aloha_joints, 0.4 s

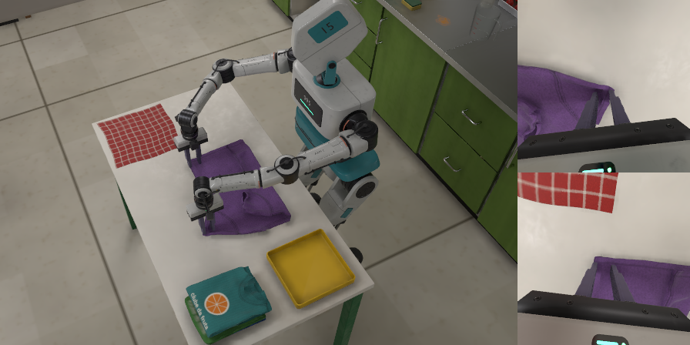R joints 78 30 -82 72 79 -89 -49, 560 -196 814, 0 0 -100, -100 0 0, 31. L joints 82 1 -83 21 81 -85 -70, 645 139 815, 0 0 -100, 100 -1 0, 26. Torso joints 314. Base. Camera 992 1272 2557, -29 -57 -77, -89 45 -1
[1.439, 0.009, -1.449, 0.362, 1.414, -1.490, -1.227, 0.21, 1.358, 0.524, -1.424, 1.253, 1.387, -1.551, -0.854, 0.25, 0.314, 0.000, 0.000, 0.000]

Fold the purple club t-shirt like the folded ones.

[1.425, 0.060, -1.453, 0.475, 1.408, -1.493, -1.166, 0.11, 1.350, 0.534, -1.426, 1.276, 1.385, -1.551, -0.841, 0.13, 0.313, 0.000, 0.000, 0.000]
